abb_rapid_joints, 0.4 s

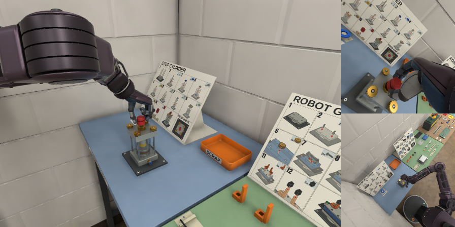R joints 107 45 -119 119 52 -61 87, 504 -127 1020, 0 0 -100, 100 3 0, 26, tips 13 17 105, 20 54 106, 5 56 105, -8 34 56, -18 33 50. Torso joints 723. Base. Camera 279 -690 1328, 47 77 -44, 85 -52 -1
MoveAbsJ [106.8,45.0,-119.1,119.4,52.3,-61.4,86.5], vmax, fine, tool0;
g_MoveTo 25.9;
Set_thumb [12.7,16.8,104.5];
Set_index [19.8,54.1,105.7];
Set_middle [5.3,56.5,104.9];
Set_ring [-8.3,33.8,55.8];
Set_little [-18.1,32.9,50.5];
Set_torso [722.6];
Set_base [0.0,0.0,0.0];

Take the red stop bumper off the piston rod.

g_MoveTo 8.2;
Set_thumb [13.7,29.2,102.5];
Set_index [18.8,46.8,103.7];
Set_middle [5.4,48.1,103.0];
Set_ring [-8.3,33.8,54.8];
Set_little [-18.1,32.9,49.5];
Set_base [0.0,-0.2,0.0];
